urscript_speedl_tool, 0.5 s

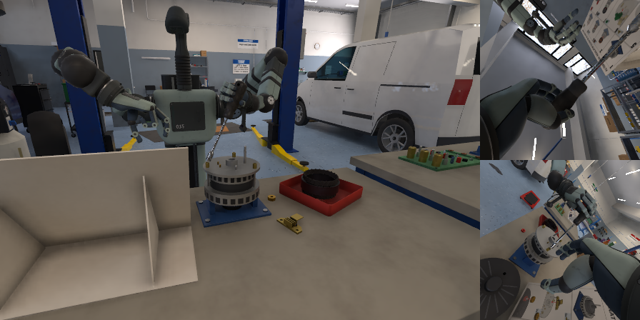R -223 142 602, 21 98 4, 96 -22 19, 53, tips 13 7 104, 20 72 105, 6 72 106, -8 34 55. L -9 56 652, 28 -1 -96, 87 42 25, 17, tips 16 -23 103, 20 -53 104, 3 -53 104, -10 -54 101. Base. Camera 384, 0 33 95, 100 -1 0

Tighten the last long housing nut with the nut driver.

speedl(in_tool([0.000, 0.000, 0.000, 0.00, 0.00, 0.00]), a=5) # right
rq_move(86) # right
set_thumb([0.000, 0.000, 0.000]) # right
set_index([0.000, 0.000, 0.000]) # right
set_middle([0.000, 0.000, 0.000]) # right
set_ring([0.000, 0.000, 0.000]) # right
speedl(in_tool([0.001, -0.001, 0.003, 0.06, 0.03, 0.06]), a=5) # left
rq_move(248) # left
set_thumb([0.000, 0.000, 0.000]) # left
set_index([0.000, 0.000, 0.000]) # left
set_middle([0.000, 0.000, 0.000]) # left
set_ring([0.000, 0.000, 0.000]) # left
set_base([0.000, 0.000, 0.000])
